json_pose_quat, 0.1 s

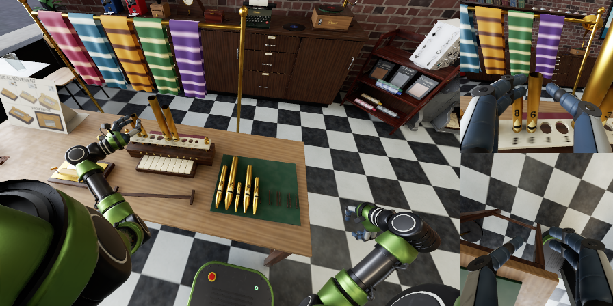R 393 -406 71, 5 -8 -100, -90 -43 -1, 39, tips 0 -29 145, 12 28 146, -12 27 146. L 599 552 249, 100 -2 0, -2 -100 0, 30, tips 0 24 145, 12 -23 146, -12 -23 146. Base. Head 11 52. Camera 107 16 770, 61 12 -79, 20 -98 0
{"right": {"position": [0.393, -0.406, 0.071], "rotation": [0.020, 0.844, -0.534, 0.044], "gripper": 0.039, "thumb": [0.000, -0.029, 0.145], "index": [0.012, 0.028, 0.146], "middle": [-0.012, 0.027, 0.146]}, "left": {"position": [0.599, 0.552, 0.249], "rotation": [0.005, 0.708, -0.006, 0.706], "gripper": 0.030, "thumb": [0.000, 0.024, 0.145], "index": [0.012, -0.023, 0.146], "middle": [-0.012, -0.023, 0.146]}, "base": [0.000, 0.000, 0.000], "head": [0.201, 0.902]}

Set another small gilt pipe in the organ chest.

{"right": {"position": [0.392, -0.406, 0.071], "index": [0.012, 0.027, 0.146]}, "left": {"position": [0.572, 0.525, 0.249], "rotation": [0.006, 0.733, -0.006, 0.680], "gripper": 0.036, "thumb": [0.000, 0.028, 0.145], "index": [0.012, -0.026, 0.146], "middle": [-0.012, -0.026, 0.146]}}
